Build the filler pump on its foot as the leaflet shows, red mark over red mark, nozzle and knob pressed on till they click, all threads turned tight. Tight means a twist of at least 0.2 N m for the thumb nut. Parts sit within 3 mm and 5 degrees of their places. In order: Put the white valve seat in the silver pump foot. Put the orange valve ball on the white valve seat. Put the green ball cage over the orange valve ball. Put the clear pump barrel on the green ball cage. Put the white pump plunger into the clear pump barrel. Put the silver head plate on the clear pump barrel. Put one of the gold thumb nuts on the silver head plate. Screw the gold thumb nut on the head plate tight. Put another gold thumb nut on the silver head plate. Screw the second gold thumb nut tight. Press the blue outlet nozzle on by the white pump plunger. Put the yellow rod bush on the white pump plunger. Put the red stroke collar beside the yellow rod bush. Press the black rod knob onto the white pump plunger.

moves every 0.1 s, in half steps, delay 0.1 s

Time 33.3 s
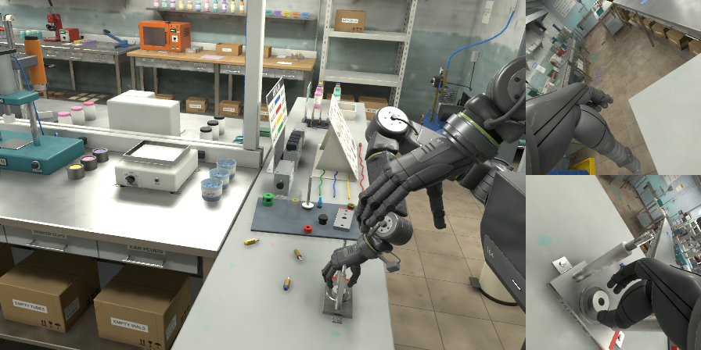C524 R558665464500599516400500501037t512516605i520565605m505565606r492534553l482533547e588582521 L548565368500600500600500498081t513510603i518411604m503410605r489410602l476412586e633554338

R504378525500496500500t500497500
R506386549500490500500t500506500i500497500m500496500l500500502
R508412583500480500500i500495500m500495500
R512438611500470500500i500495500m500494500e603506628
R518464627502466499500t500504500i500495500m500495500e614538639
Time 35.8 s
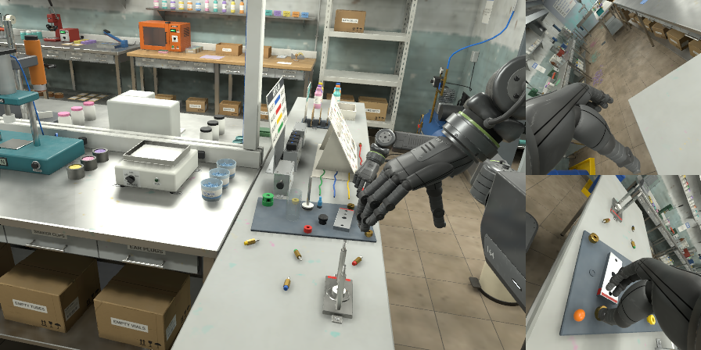C524 R596660579486599507447499415027t512520605i520559605m505559605r492534555l482533550e679614567 L548565369500600500600500498081t513510603i518411604m503410605r489410602l476412586e632554338

R509516508502498499500e498490501
Re500496500
hold
hold
R506520501
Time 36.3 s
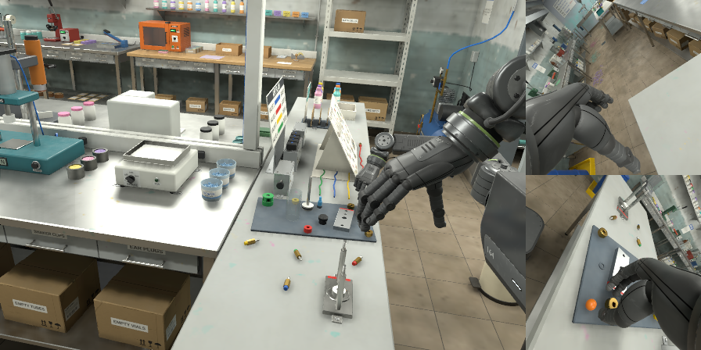C524 R597664581486599508448500414027t512520605i520559605m505559605r492534555l482533550e679612567 L549565369500600500600500498081t513510603i518411604m503410605r489410602l476412586e632554338

R510538502
R510548502
R506542501
R503526497
hold
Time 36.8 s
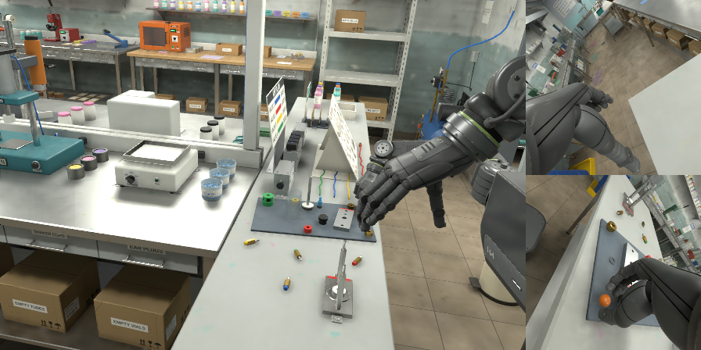C524 R598672582487599508448500414027t512520605i520559605m505559605r492534555l482533550e678612567 L549565369500600500600500498081t513510603i518411604m503410605r489410602l476412586e632554338

hold
Rt500503500i500497500m500497500
Rt500505500i500495500m500494500
Rt500505500i500495500
Rt500505500i500495500m500494500
Rt500504500i500495500m500495500
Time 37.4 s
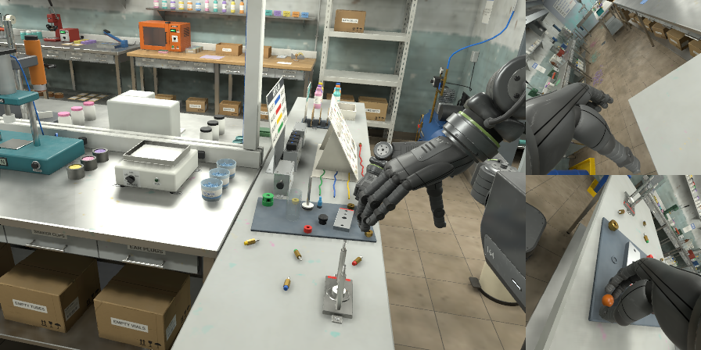C524 R598673581487599508448500414018t513524605i520555605m505554606r492534555l482533550e678613568 L549565369500600500600500498081t513510603i518411604m503410605r489410602l476412586e632554338

Rt500504500i500496500
Rt500503499i499499499m500498499
Rr500500499l500500499
Rr500500498l500500498
Rm500499499
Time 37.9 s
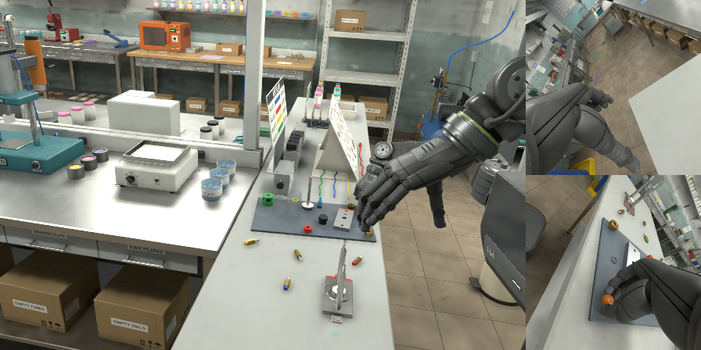C524 R598673581487599508448500414014t513525605i520552605m505551606r492534555l482533550e678613568 L549565369500600500600500498081t513510603i518411604m503410605r489410602l476412586e632554338

hold
hold
hold
hold
R502498496
hold
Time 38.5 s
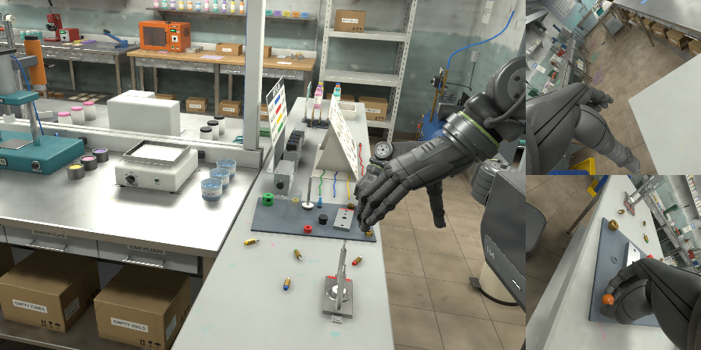C524 R598673581487599508448500414014t513526604i519552605m505551605r492534553l482533548e678613568 L549565369500600500600500498081t513510603i518411604m503410605r489410602l476412586e632554338

hold
hold
R497476487500502500500
R492452471500506500500
R482430443500514500500
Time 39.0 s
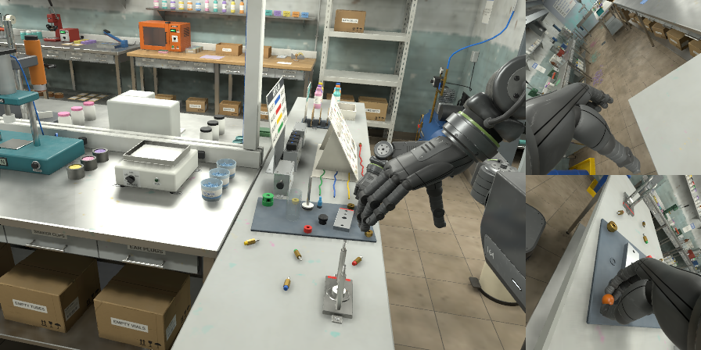C524 R598671580487599508448500415014t513526604i519552605m505551605r492534553l482533548e678612567 L549565369500600500600500498081t513510603i518411604m503410605r489410602l476412586e632554338

R474422420500524500500
R469424401500528500500e522490492
R465428392500530500500e515492496
R462434386498530501500e503492500
R461438385498530501500e485488507
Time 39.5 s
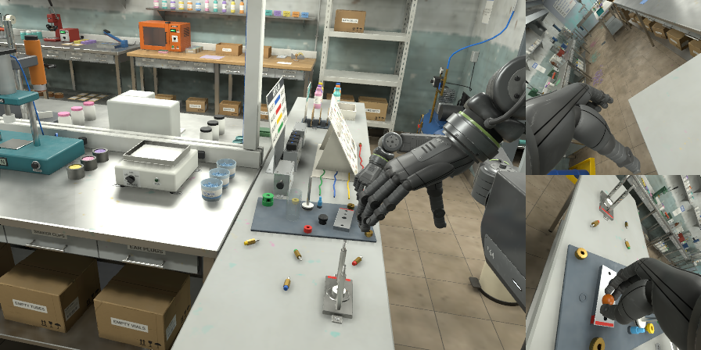C524 R592656564489599511435501424014t513526604i519552605m505551605r492534553l482533548e683610566 L549565369500600500600500498081t513510603i518411604m503410605r489410602l476412586e632554338

R461442382498528501500e470488511
R460446381498528501500
R460448381498528501500
R460452381498528501500
R459454379498528501500
